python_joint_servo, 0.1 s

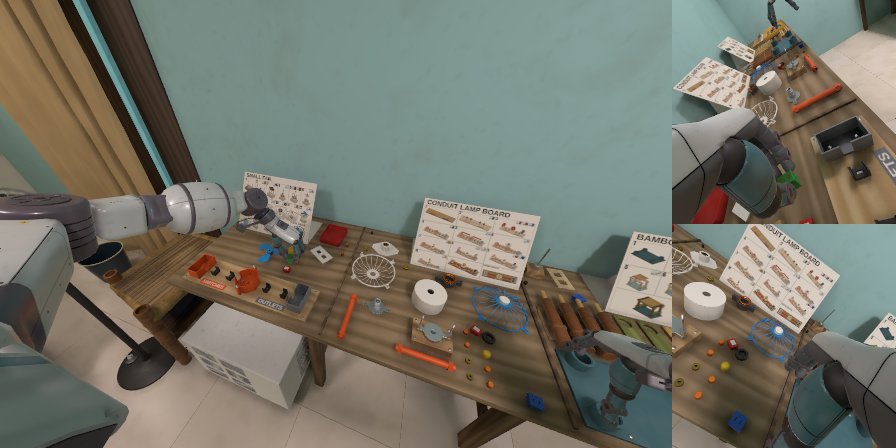R joints 31 90 -43 127 50 -50 53, 494 -430 989, -7 0 -100, 100 0 -7, 119, tips 21 -14 152, 30 130 154, 6 130 154. L joints 85 63 -96 81 125 -56 -80, 656 408 929, 1 0 -100, -17 99 0, 13, tips 22 -41 152, 34 -75 155, 9 -74 154. Torso joints 557. Base. Camera 125 29 1552, 76 27 -60, 34 -94 0
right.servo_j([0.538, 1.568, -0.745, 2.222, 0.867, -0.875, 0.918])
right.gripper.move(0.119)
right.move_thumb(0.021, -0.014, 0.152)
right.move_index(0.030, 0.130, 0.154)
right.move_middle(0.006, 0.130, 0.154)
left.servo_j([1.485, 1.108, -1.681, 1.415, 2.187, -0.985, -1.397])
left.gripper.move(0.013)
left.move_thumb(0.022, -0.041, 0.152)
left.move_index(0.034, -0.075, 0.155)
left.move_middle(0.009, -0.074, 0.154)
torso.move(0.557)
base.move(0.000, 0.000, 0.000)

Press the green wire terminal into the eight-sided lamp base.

right.servo_j([0.538, 1.568, -0.745, 2.221, 0.867, -0.876, 0.917])
right.move_middle(0.006, 0.130, 0.155)
left.servo_j([1.468, 1.167, -1.670, 1.405, 2.218, -1.064, -1.513])
left.gripper.move(0.000)
left.move_thumb(0.024, -0.058, 0.147)
left.move_index(0.033, -0.067, 0.152)
left.move_middle(0.008, -0.065, 0.151)
